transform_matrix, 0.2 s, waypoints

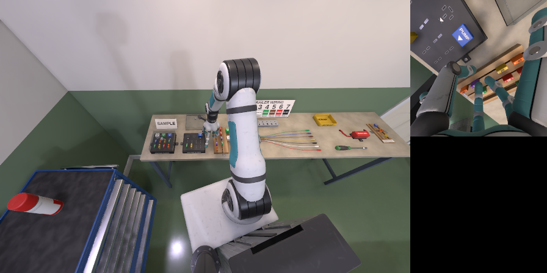R 549 -69 937, 0 0 -100, -32 -95 0, 26, tips 0 -21 146, 113 -37 129, 12 17 147, -12 17 147, -110 -36 131. Base. Camera 12 163 1723, 55 -19 -81, -33 -94 0
matrix: 0.947 -0.321 0.001 0.549 -0.321 -0.947 -0.001 -0.069 0.001 0.001 -1.000 0.937; gripper: 0.026; thumb: 0.000 -0.021 0.146; index: 0.113 -0.037 0.129; middle: 0.012 0.017 0.147; ring: -0.012 0.017 0.147; little: -0.110 -0.036 0.131
base: 0.000 0.000 0.000

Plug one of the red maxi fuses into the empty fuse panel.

matrix: 0.950 -0.312 -0.001 0.562 -0.312 -0.950 0.002 -0.117 -0.002 -0.001 -1.000 0.936; gripper: 0.025; thumb: 0.000 -0.022 0.146; index: 0.113 -0.036 0.129; middle: 0.012 0.016 0.146; ring: -0.012 0.017 0.146; little: -0.113 -0.037 0.129
